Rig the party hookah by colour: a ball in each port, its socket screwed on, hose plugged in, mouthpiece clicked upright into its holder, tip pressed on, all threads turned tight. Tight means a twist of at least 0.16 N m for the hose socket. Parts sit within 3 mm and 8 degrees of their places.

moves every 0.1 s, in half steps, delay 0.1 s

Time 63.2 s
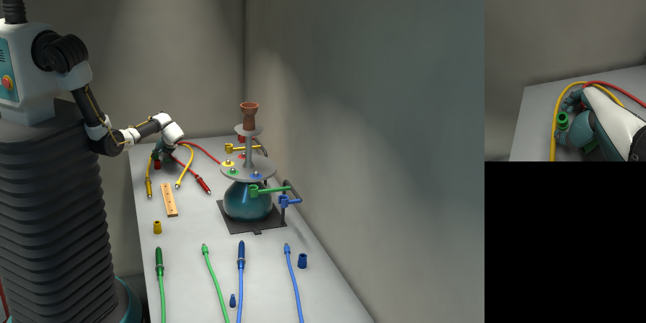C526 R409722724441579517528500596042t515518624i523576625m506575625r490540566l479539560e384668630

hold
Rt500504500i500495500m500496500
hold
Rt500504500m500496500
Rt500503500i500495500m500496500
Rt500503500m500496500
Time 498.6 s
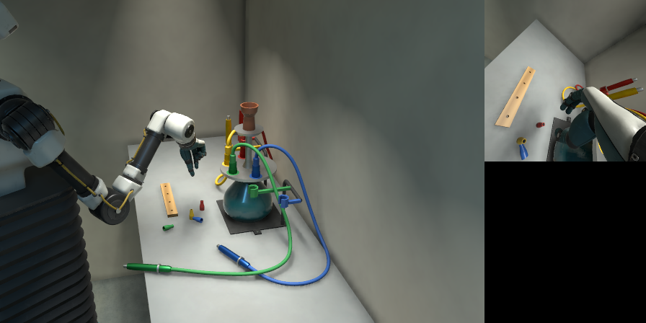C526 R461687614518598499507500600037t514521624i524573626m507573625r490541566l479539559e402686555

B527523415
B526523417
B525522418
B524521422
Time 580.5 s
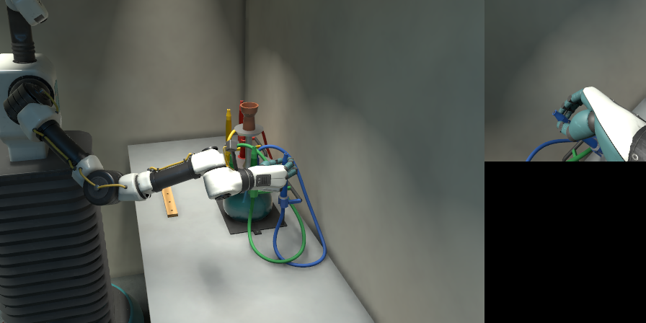C526 R530650555542510590591497458011t516535624i524561626m506561625r490543556l478541551e407660537

R498508504t502526490i497486495m499486493
R498514504t502526489
R496518503t501526489i497485494
R496522503
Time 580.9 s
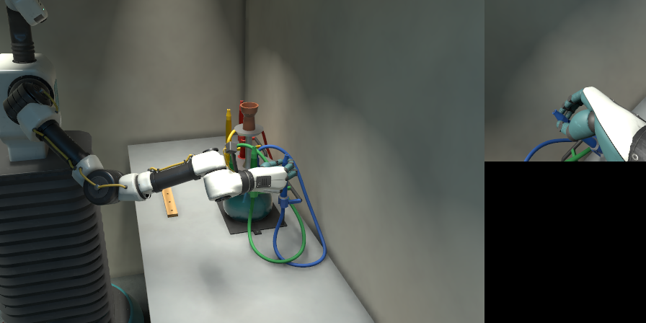C526 R530652555542509590591497458010t517536624i523562626m505560625r490543556l478541551e408660537

R498526504
R498526504498500504500
Rt501527488m500488495
R498516504
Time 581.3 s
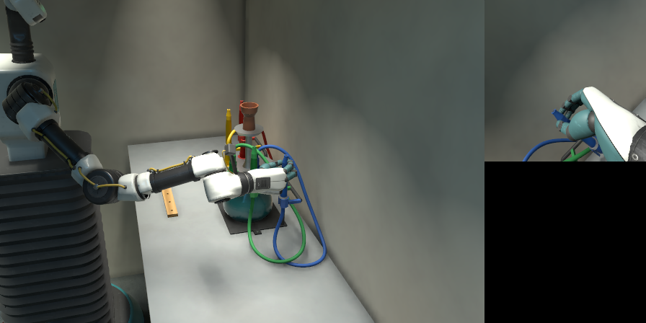C526 R529652555543509590590495457010t518536624i523562626m506560625r490543556l478541551e408660537

R498506504
hold
R500506504
R498506504499500502500
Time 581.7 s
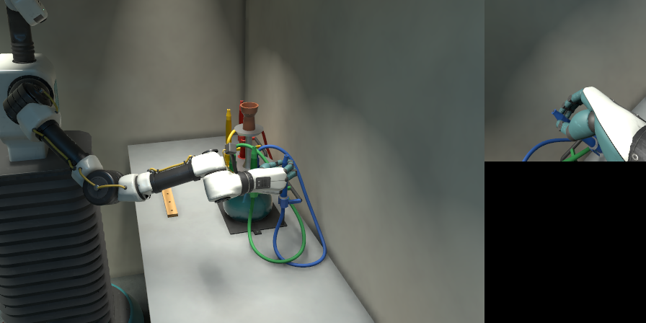C526 R530652555543510590590496457010t518536624i523562626m507560625r490543556l478541551e407660537

hold
Rt500521492i499489496m499490496
Rt500507498i500496499m500497499
R498504504t500499500i500501500m500501500
Rt500497500i499503500m500503500
R497502501t499495500i499505500m500505500
R487496482t497482499i500517499m500517499r500498504l500499501
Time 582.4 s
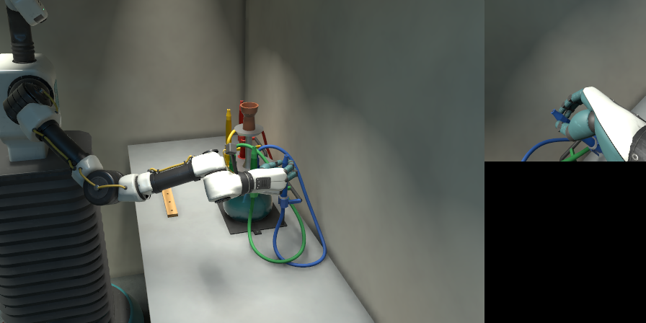C526 R530653555543510590590496457015t519534625i524564626m507563625r490543556l478541551e407660537

R475490462t497481500i500513500m500516500l501498505
R462490447496498500500t498487500i500508500m499510500r500498507l500499504
R452496446490494502500t499496500r500500504l500499503
R434504453477488506500m500499500r500500502l500500502
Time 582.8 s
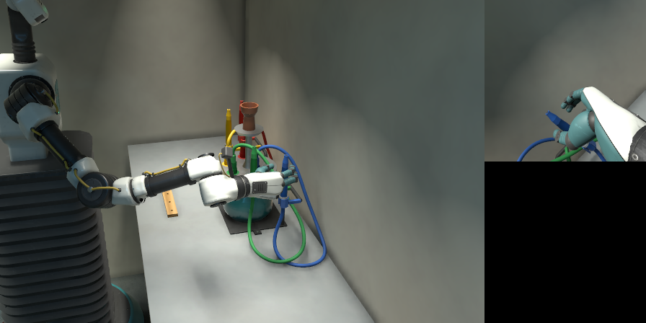C526 R526653548542511590591496458047t516516624i524578626m507578625r490541560l478540555e404659531

R419510465465480511500t499501500r500500502
R410514478460476513500l501500502
R410514487460474516500r500500502
R419516496465476516500r500500502l500500502
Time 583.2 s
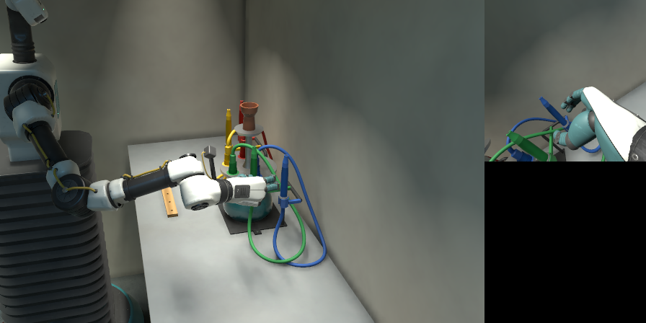C526 R510657540530533589595495470046t515516624i523577626m507577625r490541564l478540557e392654516

R434512502470480514500l500500502
R461506502482486509500
R486500502r500499501
R497498501
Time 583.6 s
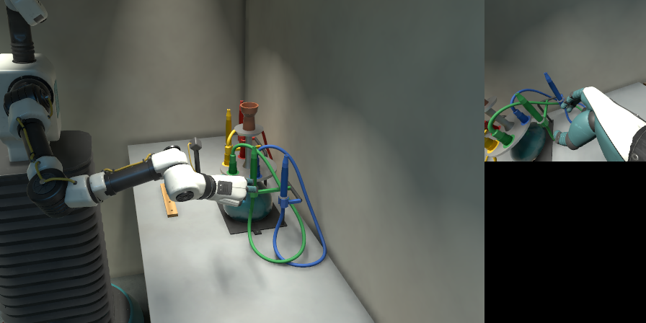C526 R496661539514553583599499484046t515517624i523577626m507577625r490541565l478540559e385647507

hold
hold
hold
hold
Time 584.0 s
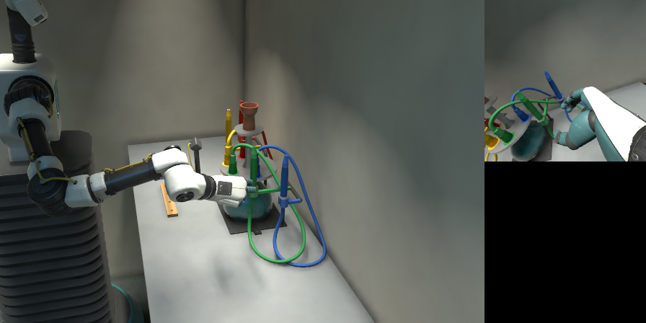C526 R496661539513554583599499485046t515517624i523577626m507577625r490540566l478540559e385647507

hold
hold
hold
hold
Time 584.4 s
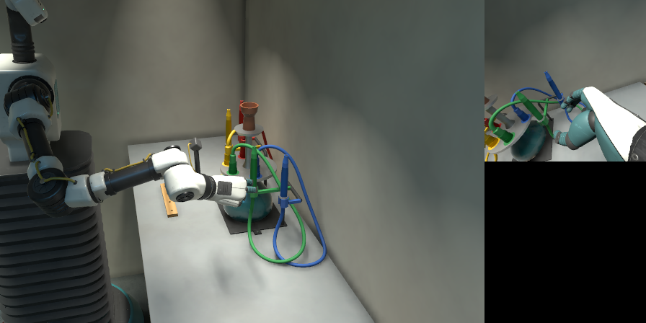C526 R496661539513554583599499485046t515517624i523577626m507577625r490540566l478540559e385647507

hold
hold
hold
hold
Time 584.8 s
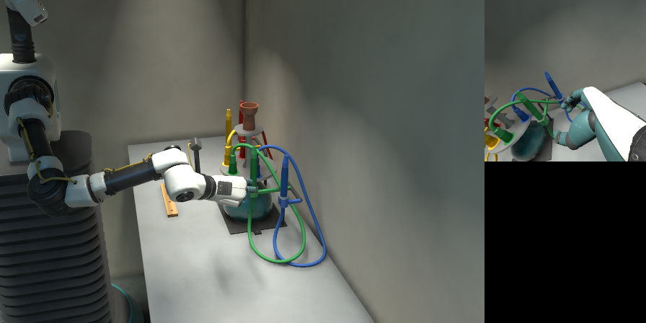C526 R496661539513553583599499485046t515517624i523577626m507577625r490540566l478540559e385647507

done
